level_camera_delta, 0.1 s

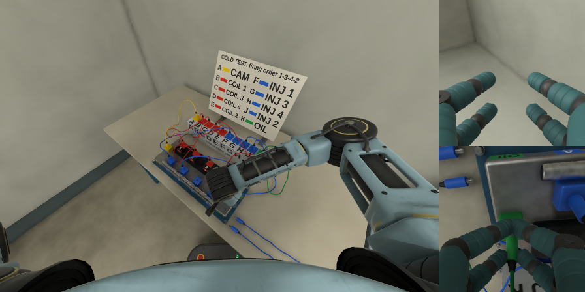R 43 550 193, 17 96 22, -75 -2 66, 0, tips 19 -4 129, 19 5 129, -19 11 131, -19 -11 131. L -424 -50 355, 11 -75 65, 47 62 63, 30, tips 19 23 131, 19 -24 131, -19 -24 131, -19 23 131. Base. Head -2 52. Camera 1470, 0 79 61, 100 0 0

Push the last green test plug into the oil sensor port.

R500503499500500500501t500524484i500464469m500457467r500542467 L500500500500500500501t500501500i500500500m500500500r500500500 B500500500 E500500
